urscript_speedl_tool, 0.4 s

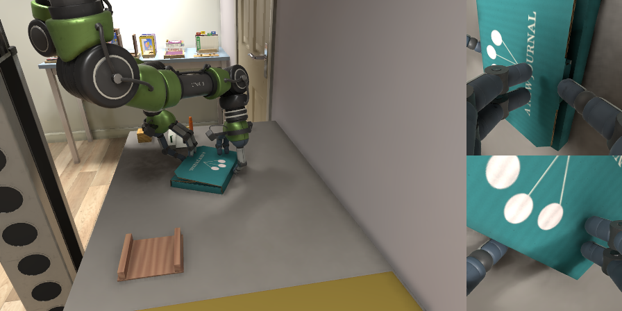R -16 422 765, -17 94 30, -47 -34 82, 64, tips 0 -40 145, 12 42 146, -12 39 146. L -143 398 764, 59 79 -16, -76 61 21, 22, tips 0 20 145, 12 -19 147, -12 -19 146. Base. Camera 453, -1 47 88, 100 1 0

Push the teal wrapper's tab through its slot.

speedl(in_tool([0.004, 0.003, 0.002, 0.01, 0.00, 0.00]), a=5) # right
rq_move(134) # right
set_thumb([0.000, 0.000, 0.000]) # right
set_index([0.000, 0.003, 0.002]) # right
set_middle([0.000, 0.000, 0.000]) # right
speedl(in_tool([-0.001, -0.004, 0.005, 0.01, 0.00, 0.00]), a=5) # left
rq_move(211) # left
set_thumb([0.000, 0.000, 0.000]) # left
set_index([0.000, 0.000, 0.000]) # left
set_middle([0.000, 0.000, 0.000]) # left
set_base([0.000, 0.000, 0.000])
